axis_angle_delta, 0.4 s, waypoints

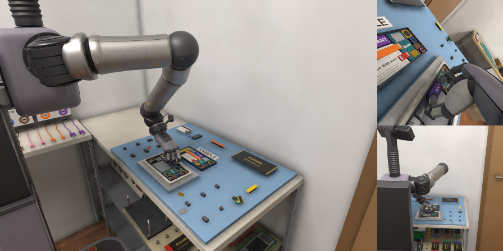R 350 -172 40, 2 -1 -100, 1 -100 1, 19, tips 14 17 91, 14 60 92, 5 38 53, -9 36 47. Base. Camera -28 -756 486, 56 72 -40, 78 -62 -2

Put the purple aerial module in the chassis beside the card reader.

position: 0.1 -0.1 -0.5; gripper: 0.4; thumb: 0.0 0.5 -0.2; index: 0.1 -0.9 -0.3; ring: 0.0 0.0 -0.1
base: 0.0 0.0 0.0
